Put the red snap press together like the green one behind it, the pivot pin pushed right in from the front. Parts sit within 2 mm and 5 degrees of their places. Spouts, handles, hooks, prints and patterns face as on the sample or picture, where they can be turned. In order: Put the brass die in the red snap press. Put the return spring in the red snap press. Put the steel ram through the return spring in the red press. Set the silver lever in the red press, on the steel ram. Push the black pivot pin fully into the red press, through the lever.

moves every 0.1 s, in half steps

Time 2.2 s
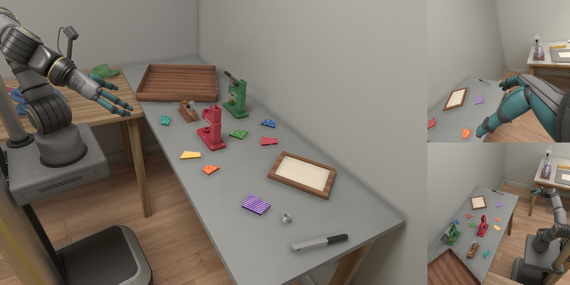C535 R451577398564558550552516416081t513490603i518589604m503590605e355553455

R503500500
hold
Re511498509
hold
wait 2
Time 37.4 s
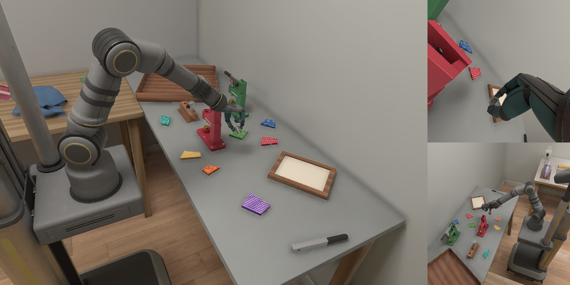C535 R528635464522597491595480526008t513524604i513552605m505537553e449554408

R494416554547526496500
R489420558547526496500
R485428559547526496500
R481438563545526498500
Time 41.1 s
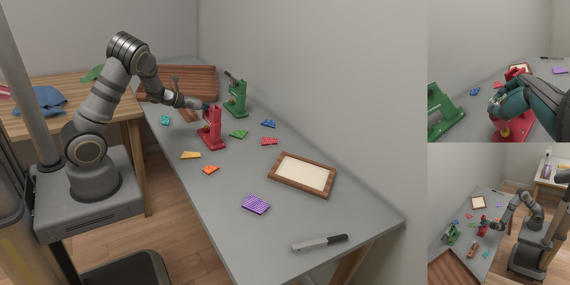C535 R499635500554550568578500438008t513524604i513552605m505538553e450560427

R501500499t502512497i501489497
R500504500499500501500
R500506500
R500508500
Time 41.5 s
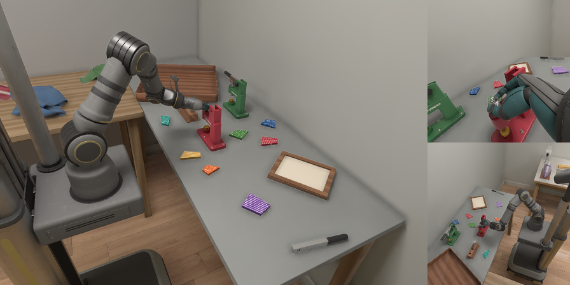C535 R499636500554550567578500438008t514525604i513553605m505538553e450560427

R500508500500500503500
R500508500
R501508499
hold
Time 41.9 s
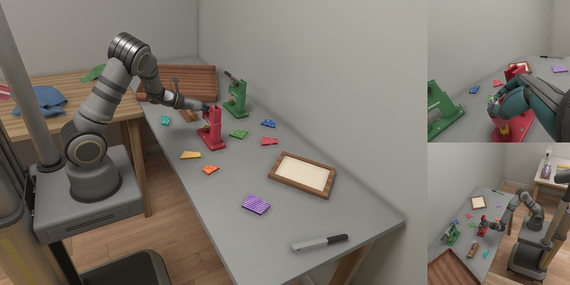C535 R499637500553551567578500438008t514525604i513553605m505538553e451561427

R500502497500500500500
hold
hold
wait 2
Rt500510497i502488496
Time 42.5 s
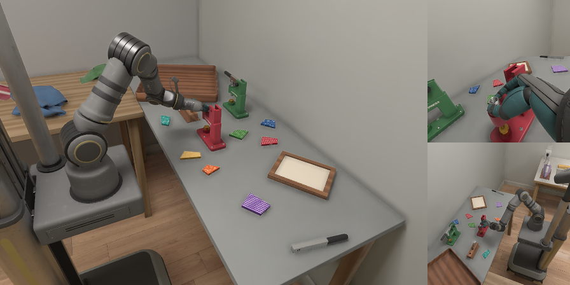C535 R499637500553551567578500438008t514525604i513553605m505538553e451561428

hold
hold
R501500499t500506499i501494499
R501502499t501500500i500501500
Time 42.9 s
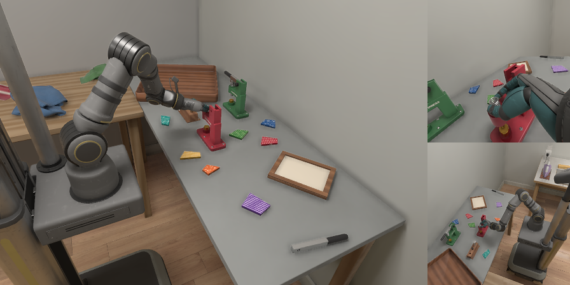C535 R499637500553551567578500438008t513524604i513553605m505538553e451561428

Rt501499500i500501500
Ri500502500
Rt500498500i500502500
R501498499t500497500i500503500
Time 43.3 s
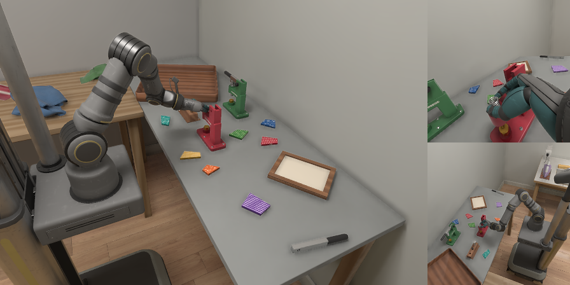C535 R499637500553551567578500438011t514523604i513555606m505538553e451561428

R501484499t499491500i500509500m500499503
R501470501t499491500i500510500m500499505
R496458510494496503500t499494500m500500505
R490456524487492507500m500500505
